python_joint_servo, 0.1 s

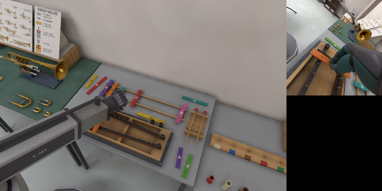R joints 0 74 118 36 -89 -113, 569 107 76, -3 1 -100, -31 95 2, 0, tips 14 42 122, 23 51 120, 6 64 123, -8 28 65, -17 31 57. Torso joints 701. Base. Camera 263 -474 1000, 48 43 -76, 68 -74 1
arm.servo_j([-0.005, 1.287, 0.118, 0.621, -1.550, -1.970])
arm.gripper.move(0.000)
arm.move_thumb(0.014, 0.042, 0.122)
arm.move_index(0.023, 0.051, 0.120)
arm.move_middle(0.006, 0.064, 0.123)
arm.move_ring(-0.008, 0.028, 0.065)
arm.move_little(-0.017, 0.031, 0.057)
torso.move(0.701)
base.move(0.000, 0.000, 0.000)

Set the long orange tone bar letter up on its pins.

arm.servo_j([-0.004, 1.283, 0.119, 0.621, -1.546, -1.973])
arm.move_thumb(0.016, 0.055, 0.116)
arm.move_index(0.023, 0.050, 0.120)
arm.move_middle(0.006, 0.056, 0.120)
arm.move_ring(-0.008, 0.028, 0.064)
arm.move_little(-0.016, 0.031, 0.057)
